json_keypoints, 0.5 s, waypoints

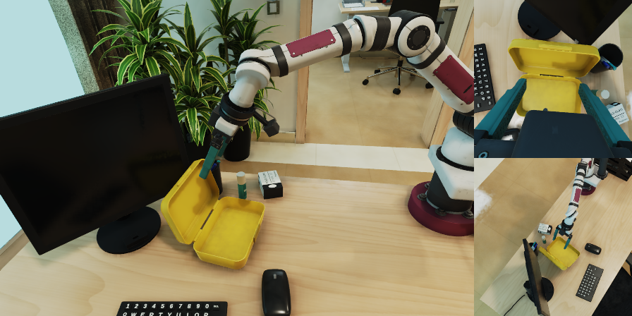R 582 166 992, 45 -6 -89, -12 -99 0, 80. Camera 372 705 1377, 22 -80 -55, -97 -22 -8
{"arm": {"points": [528.2, 172.3, 1098.5, 588.5, 215.2, 991.6, 576.3, 116.0, 991.7]}}

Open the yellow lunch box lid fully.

{"done": true}
